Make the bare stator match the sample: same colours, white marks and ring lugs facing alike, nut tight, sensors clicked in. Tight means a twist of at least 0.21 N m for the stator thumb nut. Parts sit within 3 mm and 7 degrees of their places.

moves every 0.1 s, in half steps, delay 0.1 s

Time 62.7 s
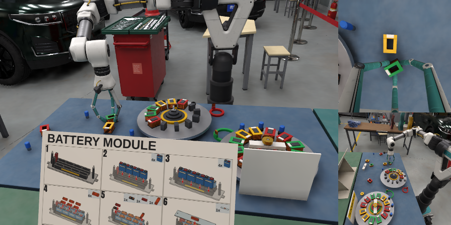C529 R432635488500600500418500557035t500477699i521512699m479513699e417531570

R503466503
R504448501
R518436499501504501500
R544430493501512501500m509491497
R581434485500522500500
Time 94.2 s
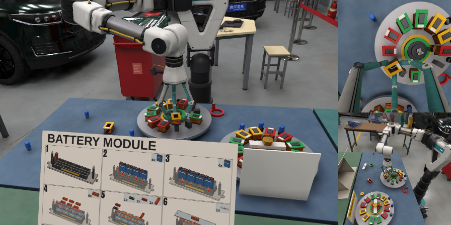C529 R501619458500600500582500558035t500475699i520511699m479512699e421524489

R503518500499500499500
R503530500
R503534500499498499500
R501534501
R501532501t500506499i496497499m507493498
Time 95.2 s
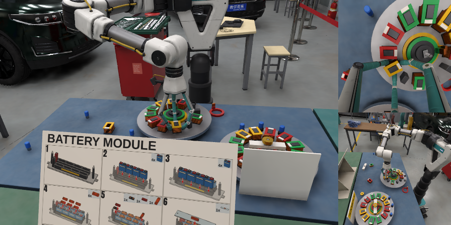C529 R501627458501600500581500558040t500472699i522513699m477513699e422528488

Rt500496500i503502500m497501500
Rt500498500i504502500m497501500
Rm497501500
R503490503t500499500i502501500
R503476503i501501500m499501500e491484506
R490462504499490499500t500496500i504502500m497502500
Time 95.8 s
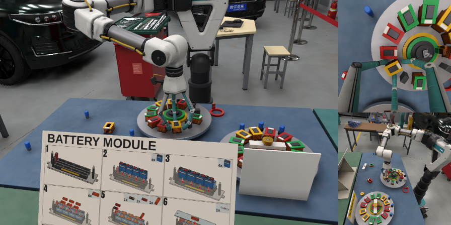C529 R501626458501600500581500558048t500469699i526515699m473515700e422527488

R466452508500472500500i504502500m497502500
R431458515500446500500
R398472521500418500500
R375490527499398501500
R361500530499388501500e408496618
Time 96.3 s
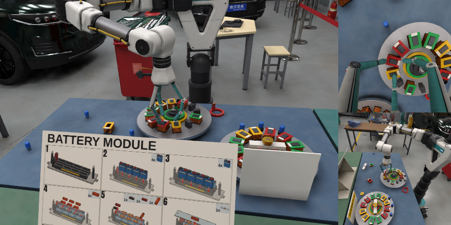C529 R486619460501600499551500586055t500466699i530517699m470517700e409524501

R360504531500386503500
R361506530500386503500
R362510528500386503500
R361518530500386503500e446512622
R365520528501390501500
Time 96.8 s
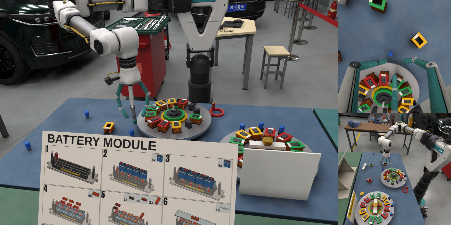C529 R456622467501600500471501596055t500466699i530517699m470517700e394525527

R377520525501398501500
R398518521500414500500
R426514516499436501500
R452508511499458501500
hold
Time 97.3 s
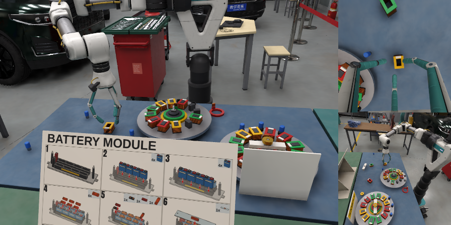C529 R435626471501600500423501564055t500466699i530517699m470517700e390527543

hold
hold
hold
R501516504
R500534506t500502500i498499500m503499500
R499548504500500503500t500507500i493496500m507496500
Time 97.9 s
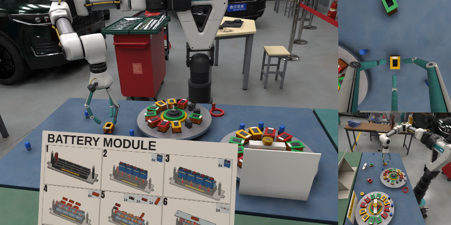C529 R434626471501600500421500561055t500466699i530517699m470517700e390528544

R500546503t500511500i490495500m511494500
R501532501t500511500i490495500m510494500
R503516503t500501500i497499499m503498499
Rt500503498i494495497m506496497
Rt500505498i492493497m509495497
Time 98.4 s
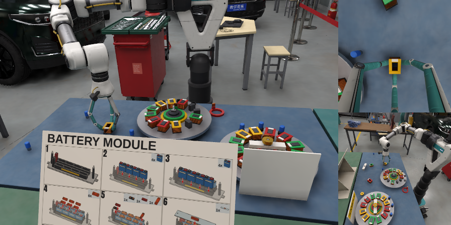C529 R434635472499600500421499561037t500475699i522514699m479512699e390529541

Rm507496498
Rm507497498
R501492501
R501482501i493493498
R501466501
R503450503
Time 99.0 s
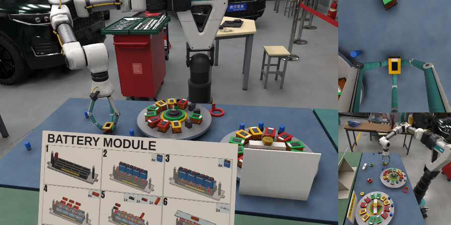C529 R434633472499600500421499561035t500475699i522512699m481511698e390529542

R520438500500494500500
R548432495500486500500
R588438490500476500500e509484455
R625452487500466500500e522482420
R650466488500460500500t500506499m505497499e537476389
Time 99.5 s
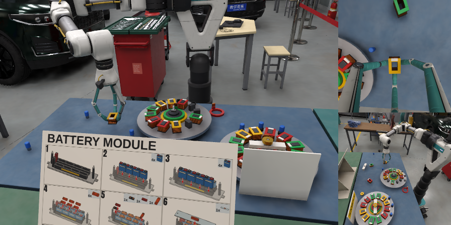C529 R445621470500600500414500552035t500475699i522512699m481511698e391526537

R663476486500456500500
R664482485500456500500
R664486485501456499500
R666490486501456499500
R666494486501454499500e598494371
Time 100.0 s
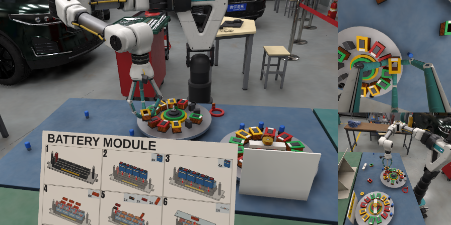C529 R479618466499600500402499522035t500475699i522512699m481511699e405522507

R663496486499456499500e605494381
R651496486499458499500e603494397
R627500490499466499500
R595504494499474499500
R558504496499484499500
